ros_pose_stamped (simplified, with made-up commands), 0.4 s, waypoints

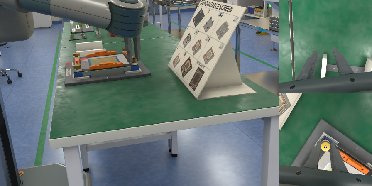R 504 -107 65, 0 0 -100, -90 -44 0, 25. L 478 455 130, 0 -1 -100, 24 -97 1, 46. Base. Camera 299 -1424 385, 15 93 -33, 98 -19 -7
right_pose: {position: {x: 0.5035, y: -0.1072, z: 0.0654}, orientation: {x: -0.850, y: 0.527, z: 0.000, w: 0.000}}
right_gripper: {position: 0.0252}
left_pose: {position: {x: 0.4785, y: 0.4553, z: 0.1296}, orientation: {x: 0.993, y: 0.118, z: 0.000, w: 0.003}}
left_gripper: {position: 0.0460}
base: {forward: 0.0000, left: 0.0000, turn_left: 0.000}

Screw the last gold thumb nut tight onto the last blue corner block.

right_pose: {position: {x: 0.5042, y: -0.1077, z: 0.0661}, orientation: {x: -0.830, y: 0.558, z: -0.003, w: -0.001}}
right_gripper: {position: 0.0001}
left_pose: {position: {x: 0.4785, y: 0.4555, z: 0.1295}, orientation: {x: 0.993, y: 0.118, z: 0.000, w: 0.003}}
base: {forward: 0.0002, left: 0.0000, turn_left: 0.000}
